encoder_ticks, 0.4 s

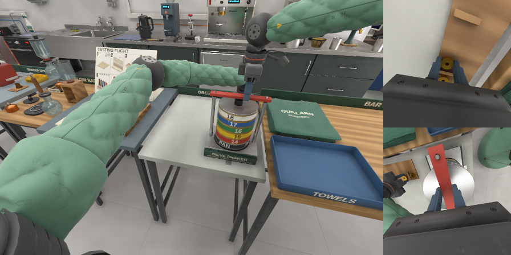R joints 124 16 -117 97 -58 72 149, 736 79 268, -1 0 -100, -99 -16 1, 25. L joints 94 21 -108 63 100 -76 -129, 993 117 24, 0 0 -100, 18 -98 0, 29. Torso joints 542. Camera 145 36 554, 72 32 -62, 41 -91 0
3463,2230,719,3155,1388,2869,3744,25,3113,2288,819,2769,3189,1180,577,29,542

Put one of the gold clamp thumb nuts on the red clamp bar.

3460,2230,717,3158,1385,2865,3746,1,3113,2289,819,2769,3189,1180,577,19,542
